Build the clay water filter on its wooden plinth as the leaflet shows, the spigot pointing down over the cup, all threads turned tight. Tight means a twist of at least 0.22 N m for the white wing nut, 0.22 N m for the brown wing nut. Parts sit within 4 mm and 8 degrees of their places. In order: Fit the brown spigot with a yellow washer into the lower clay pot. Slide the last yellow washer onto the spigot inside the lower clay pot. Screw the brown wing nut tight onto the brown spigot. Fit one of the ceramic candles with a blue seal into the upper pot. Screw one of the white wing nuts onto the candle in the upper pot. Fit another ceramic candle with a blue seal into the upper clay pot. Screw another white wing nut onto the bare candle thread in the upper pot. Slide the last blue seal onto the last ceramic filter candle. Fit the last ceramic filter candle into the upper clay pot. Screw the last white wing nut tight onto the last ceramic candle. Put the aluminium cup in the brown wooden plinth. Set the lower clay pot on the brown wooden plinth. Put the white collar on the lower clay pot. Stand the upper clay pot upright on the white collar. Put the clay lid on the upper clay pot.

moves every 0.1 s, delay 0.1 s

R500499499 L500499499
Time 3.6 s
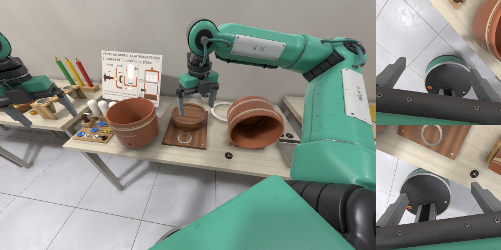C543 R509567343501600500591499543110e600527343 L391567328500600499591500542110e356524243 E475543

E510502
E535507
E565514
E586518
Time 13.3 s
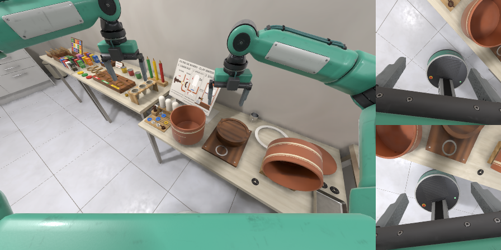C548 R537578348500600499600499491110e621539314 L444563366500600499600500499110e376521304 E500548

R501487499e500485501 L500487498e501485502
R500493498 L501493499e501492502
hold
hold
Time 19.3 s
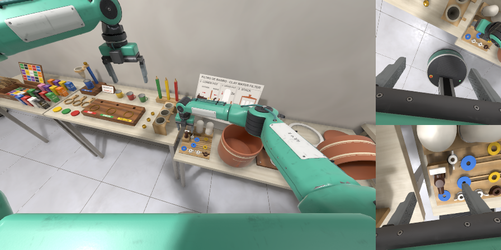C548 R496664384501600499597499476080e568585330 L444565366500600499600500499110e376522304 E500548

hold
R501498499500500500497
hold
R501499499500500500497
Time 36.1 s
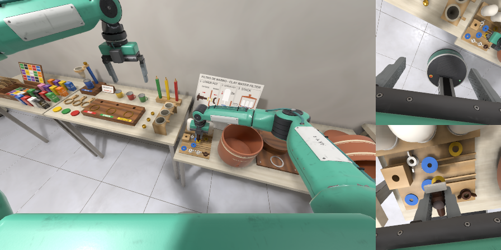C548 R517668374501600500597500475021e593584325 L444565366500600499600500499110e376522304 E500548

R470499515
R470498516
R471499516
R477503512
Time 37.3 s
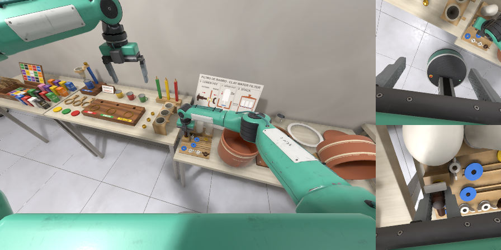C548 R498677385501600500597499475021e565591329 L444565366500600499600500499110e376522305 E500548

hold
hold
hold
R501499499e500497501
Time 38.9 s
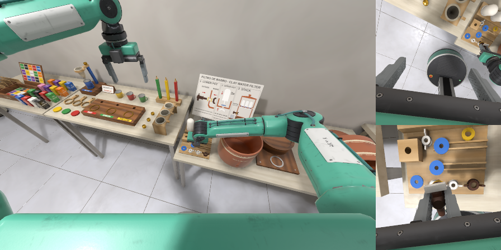C548 R513665356491595531599512491021e602583323 L444565366500600499600500499110e376522304 E500548

R525504452514493504500e538511474
R522503457512494503500e531512475
R518502465510496502500e525511478
R510501480506498502500
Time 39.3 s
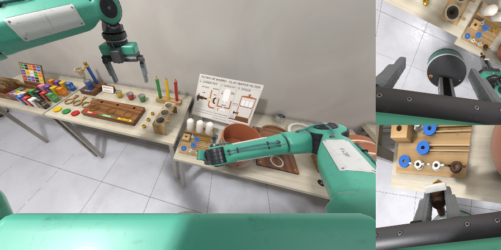C548 R523667337483586547598517503021e618588312 L444565366500600499600500499110e375522305 E500548

R503500493502499501500
hold
R500500500
hold
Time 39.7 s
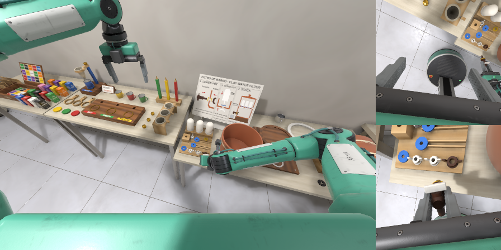C548 R525667334481585550598518505021e622590308 L444565366500600499600500499110e376522305 E500548

hold
B500499497
B499497490
B497495478
B495492467
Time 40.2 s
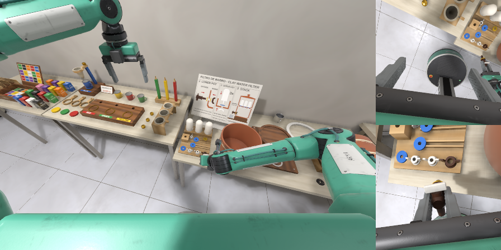C548 R525668334482585550598518505021e623590308 L444565366500600499600500499110e376522305 E500548

B494490455
B493487447
B492485438
B491484431
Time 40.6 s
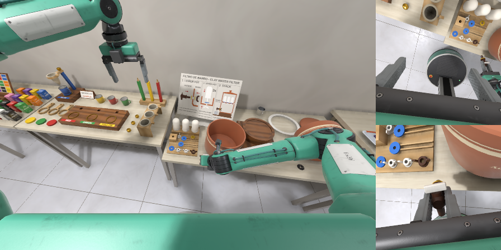C548 R525667334482585550598518505021e625590305 L444565366500600499600500499110e379522307 E500548

B490483426
B489482422
B489482422
B489482422
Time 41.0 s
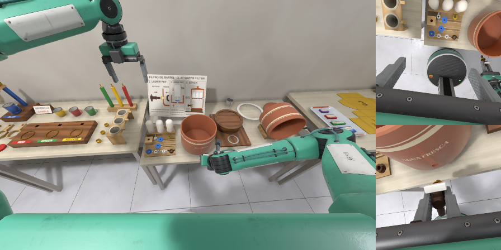C548 R525668334481585550598518505021e622590308 L444565366500600499600500499110e376522304 E500548

B489482423
B490483427
B491485432
B492486439
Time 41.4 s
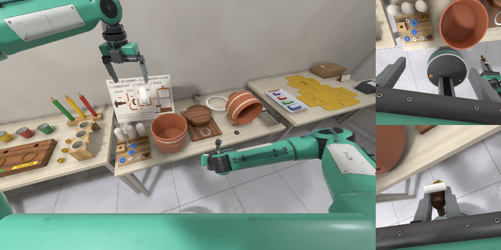C548 R525668334481585550598519505021e622590308 L444565366500600499600500499110e375522304 E500548

B493488449
B495490459
B496493470
B498496481
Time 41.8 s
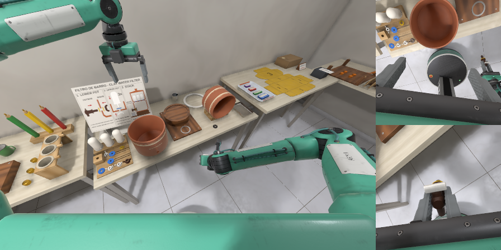C548 R524668334481584550598519505021e621590308 L444565366500600499600500499110e375522305 E500548

hold
hold
hold
hold
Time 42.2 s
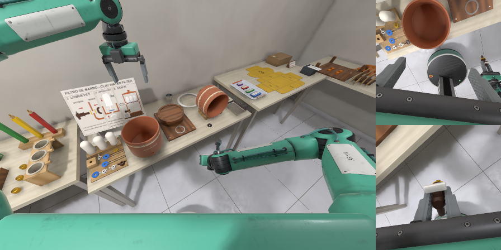C548 R525668334481585550598519505021e622590308 L444565366500600499600500499110e375522305 E500548

hold
hold
hold
hold
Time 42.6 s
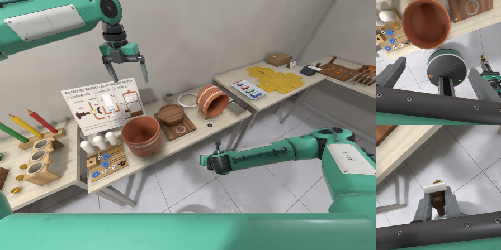C548 R525668334481585550598518505021e622590308 L444565366500600499600500499110e375522305 E500548

R487502502504494504500 L488513501503501492497
R473505506509488509500 L476527504506502484500
R462508507513484512500e494520495 L466537506508501482497
R455508506516483513500e490526494 L464541508510499483500
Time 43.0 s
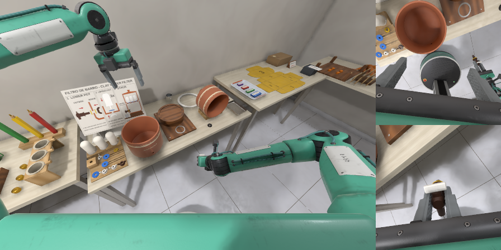C548 R517669336469578554595525518021e621592307 L438572367515599505599486497104e368529300 E500548

R452508504519484513500e484534492 L467545507510496486497
R451507502522486512500e479540490 L471547504510493490500
R448506500524489511500e472546487 L473549501510490493497
R446505498525491510500e465549485 L473549498511487495500
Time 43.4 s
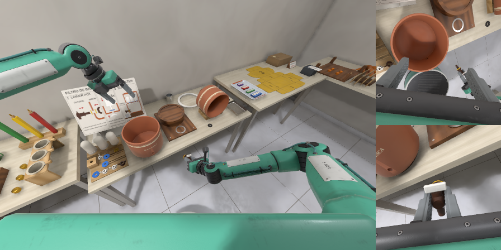C548 R497673338444554563583531547021e615606304 L424592370532593521595467501098e353544286 E500548

R444504497526494508500e457548485 L471549494511486496497
R444504495527497506500e450545486 L469547491510486497500
R445502494527500504500e444539487 L466544490510486496497
R450501493524502503500e443530489 L463541489510486496500
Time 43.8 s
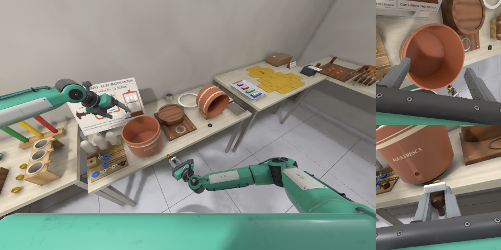C548 R476675337435525572576520562021e598626299 L413611369531587539591461513095e345553271 E500548

R461499493519502502500 L460539488510487497497
R472499494513502500500 L460539488509488497500
R486499497507502500500 L461540489508488499497
L462543490506489502500
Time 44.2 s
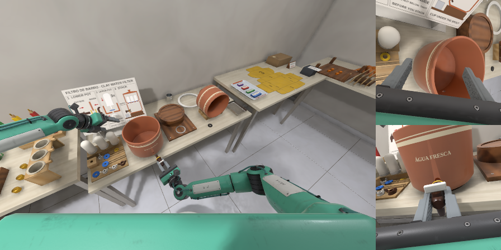C548 R458676335437502578578503563021e578636295 L394631364526577558584453525086e341559255 E500548

L467546491503490505497
L472549493500491509500
L478555495496492514497e506512526
L484556498493492518500
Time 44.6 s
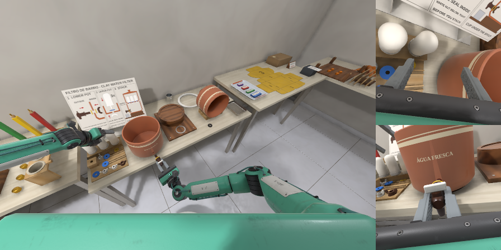C548 R458676335437501578578503563021e576636294 L380652361510577563584460536080e340562253 E500548

L492552501492493520497
L498548501491494520500
L501536501491495517497
L503525501493497513500e517514534
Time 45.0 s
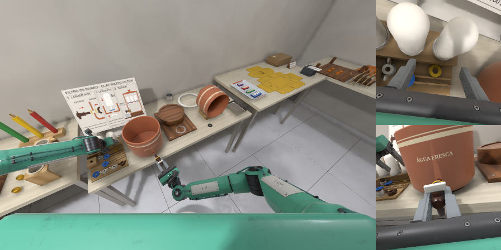C548 R458676335437501578578503563021e576636294 L377675361482583552587489547074e346571269 E500548

L503512500496499508497
hold
L500499499500499501497
L501499499500499500500
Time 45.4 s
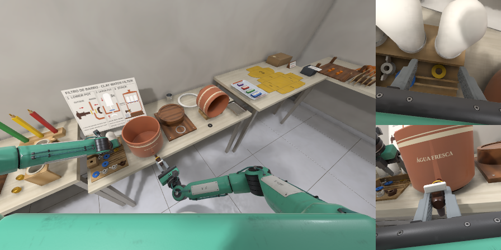C548 R458676335437501578578503563021e576636294 L377680362473584548587500549068e350574278 E500548

L501499500500500500497
L501498500
L501498499500500500497
R501499500
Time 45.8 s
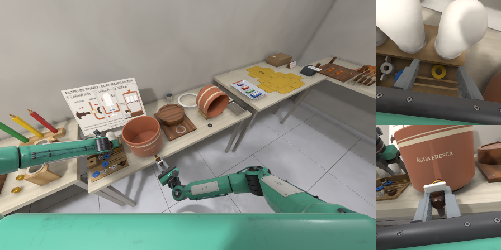C548 R458676335437501578578503563021e576636294 L377680362473584547587500550062e350575278 E500548

L501498499500500500497
hold
L501499499500500500497
hold
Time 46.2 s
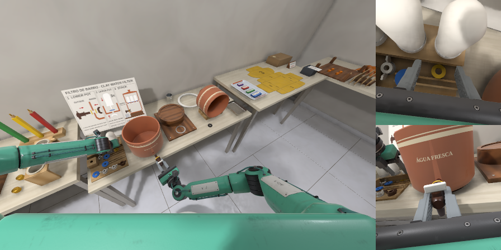C548 R458676335437501578578503563021e576636294 L377680362473584547587500550056e350575278 E500548

L501499499500500500497
hold
L501498499500500500497
hold
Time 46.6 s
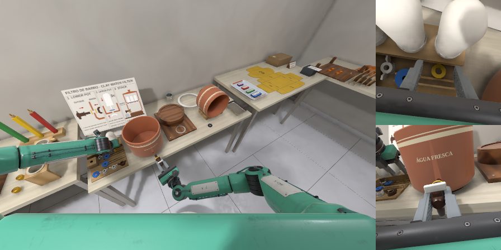C548 R458676335437501578578503563021e576636294 L378680362473584547587500550050e350575278 E500548

L500498499500500500497
hold
R500501501500501500500 L501499500500500500497
R494505505500504500500
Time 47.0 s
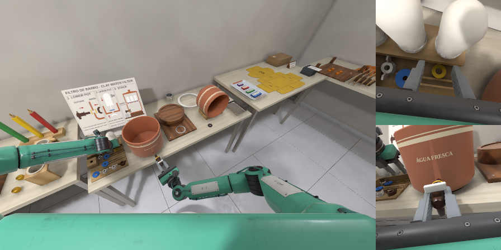C548 R458676335437501578578503563021e576636294 L377680362473584547587500550044e350574278 E500548

R489508508500506500500 L501499499500500500497
R488505509
R492502508500502500500
R496500507
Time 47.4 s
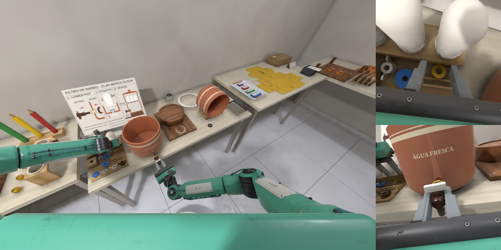C548 R453679339442501582582503558021e570638292 L378680362473584547587500550041e350574278 E500548

R498499505
R498498504
R498498502
R499499501
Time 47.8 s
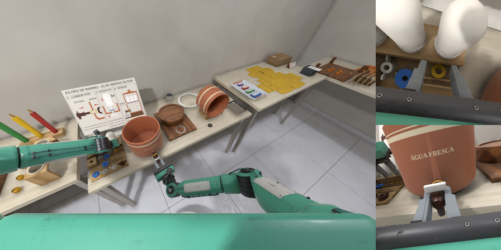C548 R452679341442501582582503557021e567638293 L378680362473584547587500550041e350575278 E500548

hold
hold
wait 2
R499499502512500483500e494494509
R498499504524500467500
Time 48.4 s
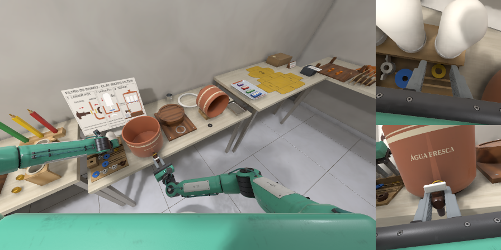C548 R452679342443501582582503557021e567638293 L378680362473584547587500550041e350574278 E500548

R497499505528500460500
R497500504527500461500e489489513
R498499504527500461500e489488514
R498499504528501460500e489488513 L501500499501500501500
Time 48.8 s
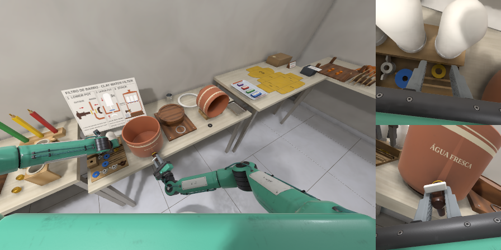C548 R450679344442500582562435544021e563634298 L378680362473584547587500550041e350575278 E500548

R498499503528501459500e489489512 L504504496506500504500
R499499503528500459500 L507508494510500506500
R499499503528500460500 L506511497509499505500
R499499502528500461500e488488511 L502512503505499503500
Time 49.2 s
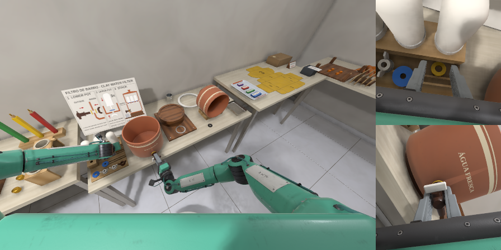C548 R449679346442500582510401508021e559629304 L379683361469578554587500550041e351578278 E500548

R500499501528500460500 L498511505502500501500
R500499501526500462500 L497508505
R500499500516501477500 L499504502
R500499500506500492500e494496503 L501500500500500500497
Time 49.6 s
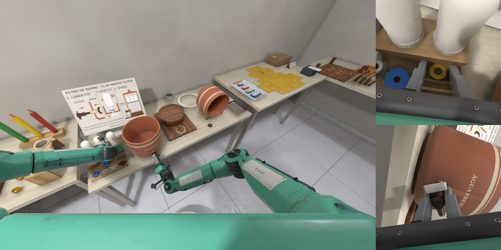C548 R449679346442500582457415470021e556625308 L378688363467576556586500551041e353582280 E500548

R500499500501500499500
L501498499500500500497
hold
L500499499500500500497
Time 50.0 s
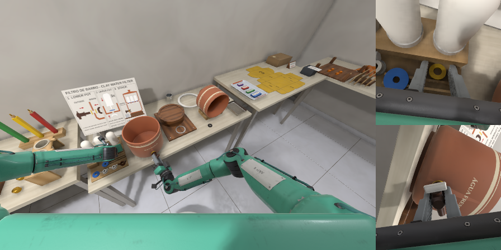C548 R449679346443500582455417468021e554624309 L378688363467576556586500551036e353582280 E500548

hold
L501499500500500500497
hold
L501499499500500500497
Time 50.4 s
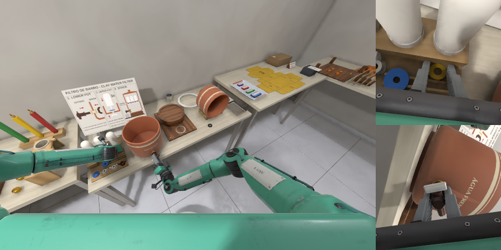C548 R449679346443500582455417468021e554624309 L378688363467576556586500551030e353582280 E500548

hold
L501496498500500500497
L503481495
L506464491500499500500
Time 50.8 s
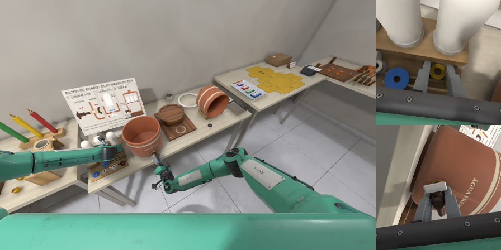C548 R449679346443500582455417468021e554624308 L378687362467576556586500551027e353582280 E500548

L505451492496496497497e488474488
L503446496491493494500e490469492
L504446500486491493500
L508449501481491492500
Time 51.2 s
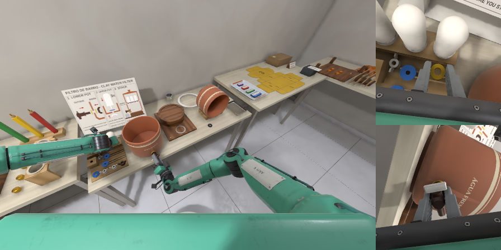C548 R449679347443500582455417468021e554624309 L380666360468582547583500556026e348572275 E500548

L517451500478491492500
L528453499476492492500
L542458496474495492500e518487536
L552466495475497490500e523489541
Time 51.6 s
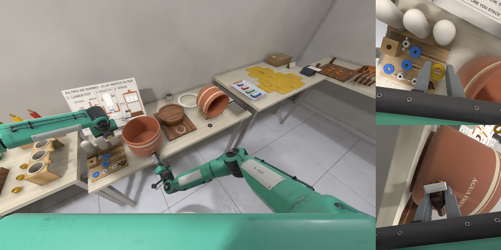C548 R449679346443500582455417468021e554624309 L389646360475596514576510564026e349564280 E500548

L556479498477499485500e525495540
L555491502480500481500
L552500506483500478500
L548506508484500477500
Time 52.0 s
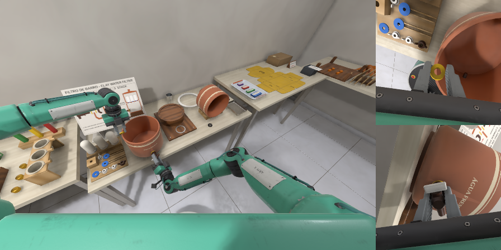C548 R449679346443500582455417468021e554623309 L411638359497598482579513560026e358561295 E500548

L546510509485500478500
L543510510486500480500
L537508509487501485500e530518525
L527505506490501490500e527513522
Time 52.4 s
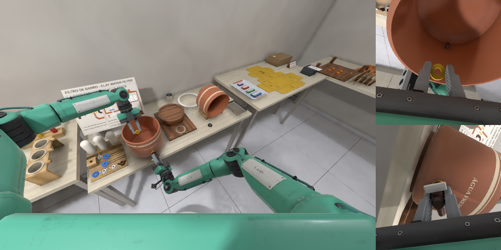C548 R449679346443500582455417468021e554623309 L430642364527588461581501558026e369569305 E500548

L516502502495501495500
hold
hold
hold
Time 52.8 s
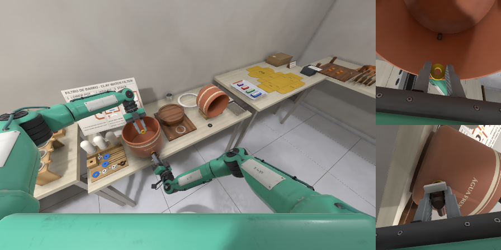C548 R449679346443500582455417468021e554624308 L435644365532583455582500557026e376573311 E500548

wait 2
L500499500
hold
L500499500
hold
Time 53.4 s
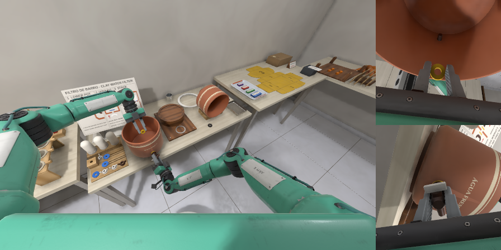C548 R449679346443500582455417468021e554624308 L435644365532583455582500557026e376573311 E500548

hold
hold
L504518496
L506538492
L507551489
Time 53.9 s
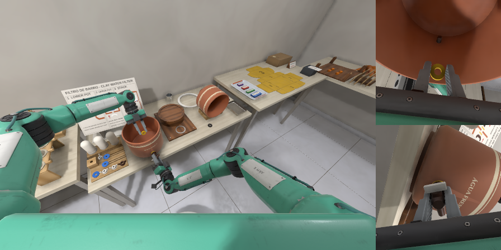C548 R448679346443500582455417468021e554624308 L436649365532583455582500557026e376575311 E500548

L507553489e513526503
L507549489e513522503
L506542491
L504531494
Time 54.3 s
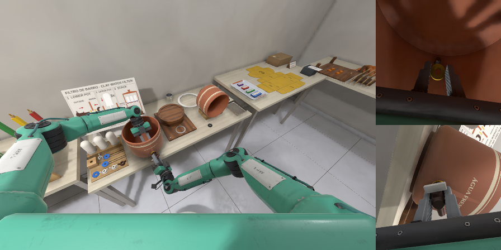C548 R448679346443500582455417468021e554624308 L438671360532583454582500557026e380585311 E500548

L504522495
L502511497
hold
hold
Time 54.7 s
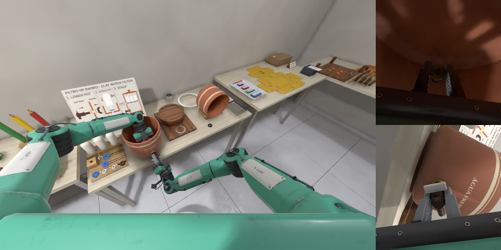C548 R448679346443500582455417468021e554624308 L439680359532583455582500557026e383590311 E500548

L501498499
hold
L504498496
L506497493499499500500
L506498492
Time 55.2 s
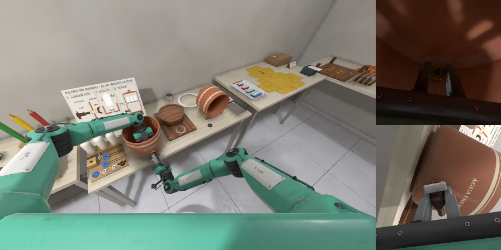C548 R448679346443500582455417468021e554624308 L440679358532583455582500557026e383590311 E500548

L505499494
L504499495
L504499495
hold
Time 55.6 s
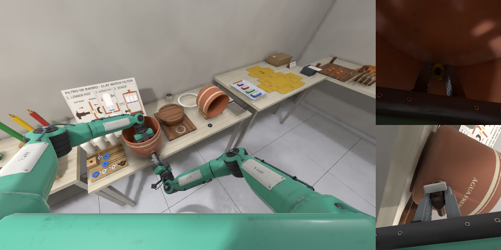C548 R449679346443500582455417468021e554624308 L442679356532583454581500558026e382590310 E500548

hold
hold
L503499496500501500507
L504499495500501500507
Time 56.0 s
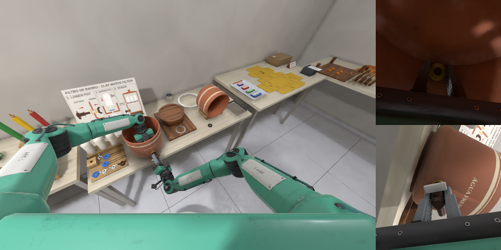C548 R449679346443500582455417468021e554624308 L442679356532583455581500558028e382590310 E500548

L503499496500500500507
hold
L503498498499500499507
hold
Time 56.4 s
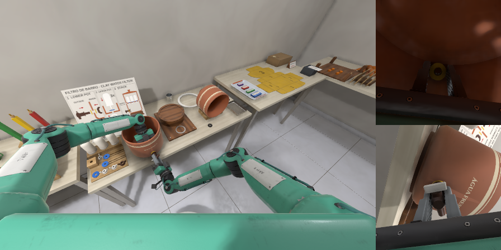C548 R449679346443500582455417468021e554624308 L442679355532583455582500558029e381590309 E500548

hold
hold
L503499497500500500513
L502499498
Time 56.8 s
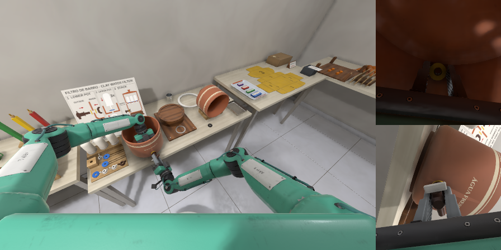C548 R449679346443500582455417468021e554624308 L443679355532583454582500558039e381590309 E500548

hold
hold
hold
L500499501
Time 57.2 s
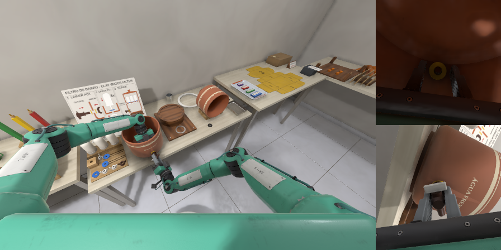C548 R448679346443500582455417468021e554624308 L443679355532583454582500558042e381590310 E500548

L498499503
L495498506
L495498506
hold
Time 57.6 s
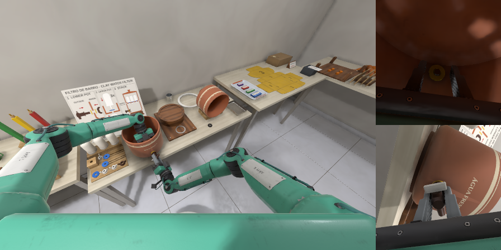C548 R448679346443500582455417468021e554624308 L441679356532583454582500558042e382591310 E500548

L500499500
hold
L501499500
L500499501
L498498503
